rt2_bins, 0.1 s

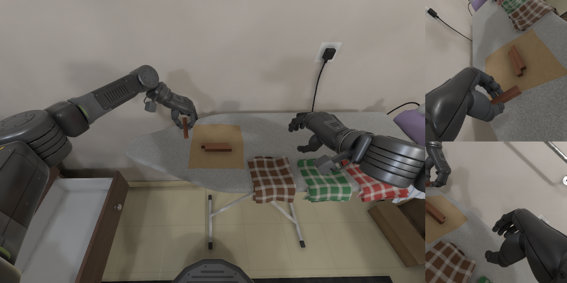R 421 -235 1052, 41 11 -90, 87 24 43, 42, tips 15 18 125, 21 75 126, 4 75 126, -13 76 122, -27 77 109. L 583 100 940, 0 1 -100, -17 99 1, 12, tips 15 -32 124, 24 -58 125, 7 -59 125, -10 -42 56, -22 -41 51. Base. Head 0 49. Camera 75 -1 1440, 65 0 -76, 0 -100 0

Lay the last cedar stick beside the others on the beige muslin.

0 128 128 128 128 128 128 143 128 128 128 128 128 128 128 128 128 128 128 128 128 128 128 126 125 130 127 128 142 255 128 128 128 128 128 128 128 128 128 128 128 128 128 128 128 128 128 128 128 128
